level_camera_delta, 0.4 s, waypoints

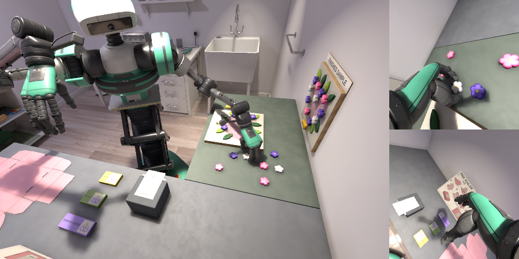R -380 276 408, 0 100 0, 19 0 -98, 96, tips 15 -12 123, 21 106 124, 4 106 125, -13 107 122, -28 104 102. L 199 647 557, -1 100 0, -45 0 89, 36, tips 15 -21 125, 24 -72 126, 7 -72 125, -10 -40 66, -21 -39 59. Base. Camera 667, -4 65 76, 100 7 0

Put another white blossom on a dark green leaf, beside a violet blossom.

R500500500 L500503500500500500480t500494500i500507500m500505500r500500499l500500500 B500500500
